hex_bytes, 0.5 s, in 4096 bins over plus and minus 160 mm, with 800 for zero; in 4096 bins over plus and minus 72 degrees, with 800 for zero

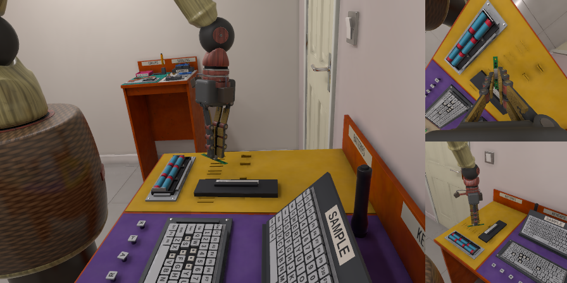R -30 326 719, -13 98 -12, 74 17 65, 8. Camera 394, -4 39 92, 99 11 0

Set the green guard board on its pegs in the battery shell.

9AA57089E85D8EFC54FF4
